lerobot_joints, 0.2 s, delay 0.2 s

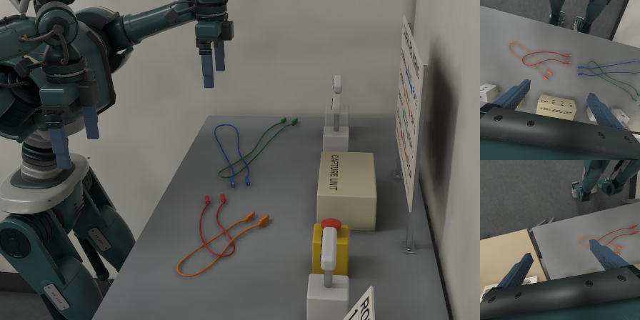R joints 38 114 -10 124 123 -102 27, 256 -393 1180, 0 0 -100, 0 100 0, 110. L joints 106 7 -73 82 104 -110 80, 416 -22 1192, 0 0 -100, 0 100 0, 110. Torso joints 428. Base. Camera 704 -1266 1587, -17 89 -43, 98 17 -5
{"right_j1.pos": 37.5, "right_j2.pos": 114.1, "right_j3.pos": -9.9, "right_j4.pos": 123.9, "right_j5.pos": 123.2, "right_j6.pos": -102.3, "right_j7.pos": 27.5, "right_grip.pos": 100, "left_j1.pos": 105.6, "left_j2.pos": 7.3, "left_j3.pos": -73.1, "left_j4.pos": 82.3, "left_j5.pos": 103.7, "left_j6.pos": -110.3, "left_j7.pos": 79.8, "left_grip.pos": 100, "t1.pos": 427.8, "forward.pos": 0.0, "left.pos": 0.0, "turn_left.pos": 0.0}

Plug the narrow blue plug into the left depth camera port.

{"right_j1.pos": 37.9, "right_j2.pos": 113.8, "right_j3.pos": -11.6, "right_j4.pos": 124.8, "right_j5.pos": 122.3, "right_j6.pos": -100.9, "right_j7.pos": 28.4, "right_grip.pos": 100, "left_j1.pos": 105.4, "left_j2.pos": 9.0, "left_j3.pos": -73.4, "left_j4.pos": 84.4, "left_j5.pos": 103.6, "left_j6.pos": -109.0, "left_j7.pos": 79.9, "left_grip.pos": 100, "t1.pos": 427.8, "forward.pos": -0.1, "left.pos": 0.0, "turn_left.pos": 0.0}
